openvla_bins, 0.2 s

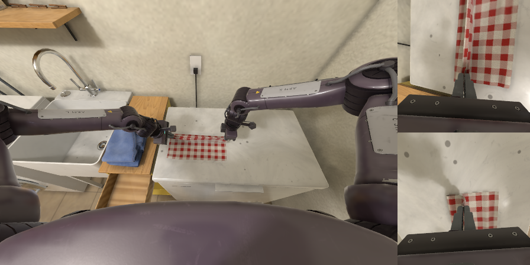R 147 27 711, -3 50 87, -7 87 -50, 2. L -149 19 719, 29 19 94, -6 98 -18, 2. Base. Head 0 56. Camera 1544, 0 -56 -83

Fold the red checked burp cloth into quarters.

127 141 130 125 128 128 8 127 143 130 137 128 128 0 128 128 128 128 128
